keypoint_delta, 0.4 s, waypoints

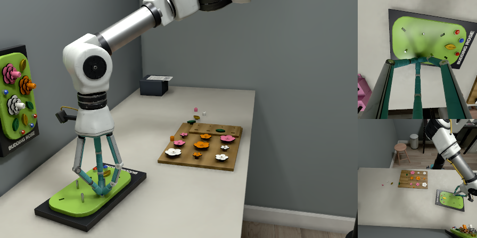R -182 430 698, 0 100 0, 74 0 67, 0, tips 0 -3 199, 6 5 200, -5 5 200. Base. Camera 1260, 0 35 94, 100 1 0

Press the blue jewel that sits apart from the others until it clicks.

R518472530500499499501499499t500507498i491494497m510493496 B500500500
